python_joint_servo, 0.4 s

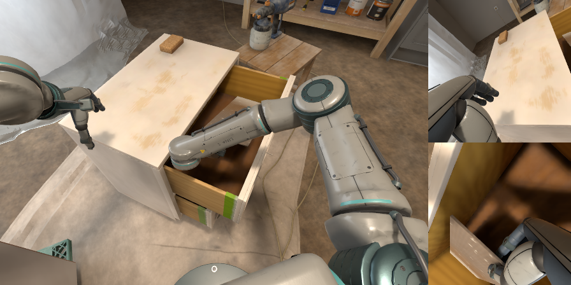R joints 94 25 55 100 14 110 91, 556 -197 645, 71 -70 -7, -15 -4 -99, 0, tips 16 37 122, 21 50 120, 4 51 122, -12 48 119, -27 52 107. L joints 151 47 38 119 -72 -55 67, 530 144 848, 0 0 -100, -98 19 0, 93, tips 15 10 122, 21 -103 119, 4 -105 123, -13 -106 119, -28 -102 98. Torso joints 594. Camera 120 -22 1241, 56 -18 -81, -30 -95 0
right.servo_j([1.635, 0.438, 0.962, 1.744, 0.241, 1.921, 1.592])
right.gripper.move(0.000)
right.move_thumb(0.016, 0.037, 0.122)
right.move_index(0.021, 0.050, 0.120)
right.move_middle(0.004, 0.051, 0.122)
right.move_ring(-0.012, 0.048, 0.119)
right.move_little(-0.027, 0.052, 0.107)
left.servo_j([2.630, 0.824, 0.661, 2.070, -1.264, -0.956, 1.175])
left.gripper.move(0.093)
left.move_thumb(0.015, 0.010, 0.122)
left.move_index(0.021, -0.103, 0.119)
left.move_middle(0.004, -0.105, 0.123)
left.move_ring(-0.013, -0.106, 0.119)
left.move_little(-0.028, -0.102, 0.098)
torso.move(0.594)

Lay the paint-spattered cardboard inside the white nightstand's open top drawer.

right.servo_j([1.496, 0.469, 1.019, 1.665, 0.290, 1.758, 1.597])
right.move_thumb(0.017, 0.062, 0.110)
right.move_index(0.020, 0.040, 0.115)
right.move_middle(0.004, 0.049, 0.121)
right.move_ring(-0.012, 0.045, 0.118)
